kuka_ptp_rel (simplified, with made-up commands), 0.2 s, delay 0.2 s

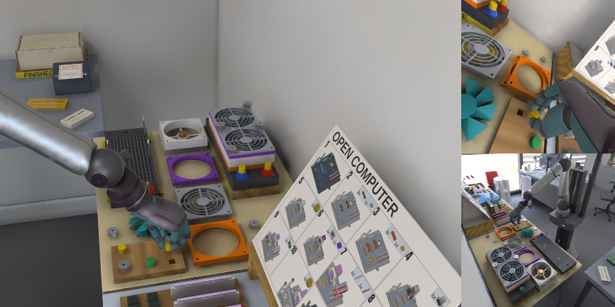R joints 11 12 -11 114 9 17 -9, 506 -152 50, 1 0 -100, 94 -34 1, 9, tips 15 32 124, 24 57 126, 6 57 125, -10 40 60, -21 39 54. Torso joints 501. Base. Camera 245 -1001 848, 36 76 -54, 91 -41 2

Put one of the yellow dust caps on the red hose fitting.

PTP_REL {A1 -9.76, A2 -1.14, A3 -2.56, A4 -0.33, A5 -10.80, A6 3.06, A7 15.83}
GRIP(0.0)
SET_thumb({thumb_x 0.1, thumb_y 0.9, thumb_z -0.2})
SET_ring({ring_x -0.4, ring_y 0.8, ring_z -1.4})
